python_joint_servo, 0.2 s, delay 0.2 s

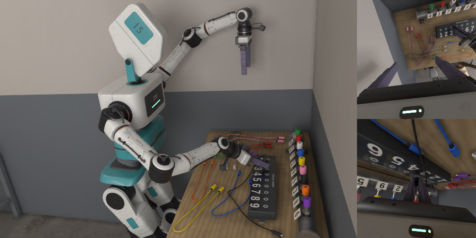R joints 64 29 -82 91 -147 41 44, 631 1 864, 66 46 -59, -58 82 -1, 13. L joints 141 28 -134 52 133 -107 13, 516 323 1217, 0 0 -100, 0 -100 0, 128. Torso joints 341. Base. Camera 746 -1303 1659, -33 86 -39, 94 31 -11
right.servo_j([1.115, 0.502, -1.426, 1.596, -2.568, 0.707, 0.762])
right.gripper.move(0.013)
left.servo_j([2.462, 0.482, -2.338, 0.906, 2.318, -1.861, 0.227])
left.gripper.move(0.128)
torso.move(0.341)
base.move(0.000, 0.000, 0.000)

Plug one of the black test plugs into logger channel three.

right.servo_j([1.105, 0.494, -1.434, 1.575, -2.562, 0.701, 0.754])
right.gripper.move(0.000)
left.servo_j([2.458, 0.479, -2.338, 0.897, 2.318, -1.863, 0.223])
